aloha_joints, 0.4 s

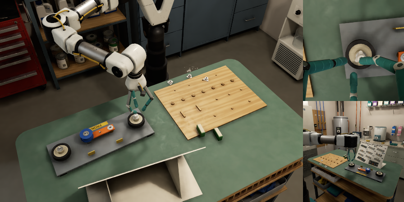R joints 89 68 -92 99 -91 86 -25, 488 -340 103, 1 1 -100, -55 -83 -1, 28, tips 0 -21 200, 17 10 199, -18 10 200. Torso joints 398. Base. Camera 1289 -651 1066, -62 29 -73, 45 89 -2
[1.555, 1.192, -1.606, 1.731, -1.596, 1.501, -0.444, 0.16, 0.000, -0.021, 0.200, 0.017, 0.010, 0.199, -0.018, 0.010, 0.200, 0.398, 0.000, 0.000, 0.000]

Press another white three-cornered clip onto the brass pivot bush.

[1.573, 1.023, -1.601, 1.883, -1.595, 1.528, -0.142, 0.16, 0.000, -0.021, 0.200, 0.017, 0.010, 0.199, -0.017, 0.011, 0.200, 0.397, 0.000, 0.000, 0.000]
